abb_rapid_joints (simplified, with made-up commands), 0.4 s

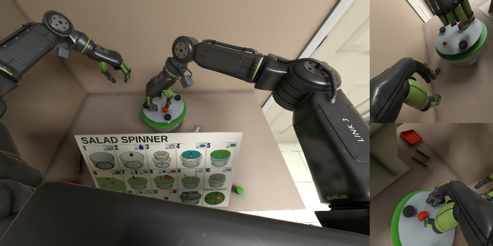R joints 90 2 -90 73 113 -63 -43, 423 154 162, 0 -3 -100, -33 94 -2, 29, tips 14 25 124, 24 69 125, 6 69 125, -10 40 66, -21 39 59. L joints 84 62 -76 74 116 -77 -60, 521 357 187, 0 0 -100, -36 93 0, 34, tips 15 -22 124, 24 -72 125, 6 -72 125, -10 -40 66, -22 -39 60. Torso joints 405. Base. Head 9 56. Camera 94 13 561, 55 8 -83, 15 -99 0
T_ROB_R: MoveAbsJ [89.5,1.7,-89.7,73.4,113.3,-62.8,-43.1], v10, fine, tool0;
T_ROB_R: g_MoveTo 29.4;
T_ROB_R: Set_thumb [14.5,24.6,124.3];
T_ROB_R: Set_index [23.9,68.8,125.2];
T_ROB_R: Set_middle [6.2,69.2,125.3];
T_ROB_R: Set_ring [-9.8,40.5,65.6];
T_ROB_R: Set_little [-21.4,39.2,59.4];
T_ROB_L: MoveAbsJ [83.6,62.4,-76.0,73.8,116.1,-77.3,-59.9], v10, fine, tool0;
T_ROB_L: g_MoveTo 34.4;
T_ROB_L: Set_thumb [15.4,-22.3,124.4];
T_ROB_L: Set_index [23.6,-71.8,125.4];
T_ROB_L: Set_middle [6.0,-71.7,125.1];
T_ROB_L: Set_ring [-9.9,-40.0,65.7];
T_ROB_L: Set_little [-21.6,-39.4,59.7];
Set_torso [404.9];
Set_base [0.0,0.0,0.0];
Set_head [8.6,56.0];

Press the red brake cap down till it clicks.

T_ROB_R: MoveAbsJ [88.7,0.8,-89.1,73.1,113.0,-61.6,-43.0], v40, fine, tool0;
T_ROB_R: Set_thumb [14.5,24.7,124.3];
T_ROB_R: Set_index [23.9,69.3,125.3];
T_ROB_R: Set_ring [-9.8,40.4,64.9];
T_ROB_R: Set_little [-20.8,39.3,58.9];
T_ROB_L: MoveAbsJ [83.6,62.3,-76.0,73.8,116.1,-77.3,-59.9], v10, fine, tool0;
T_ROB_L: Set_thumb [15.3,-21.8,124.6];
T_ROB_L: Set_index [23.6,-71.6,125.4];
T_ROB_L: Set_middle [6.0,-72.0,125.1];
T_ROB_L: Set_ring [-9.9,-40.1,65.6];
T_ROB_L: Set_little [-21.4,-39.4,59.8];
Set_base [0.1,0.0,0.0];
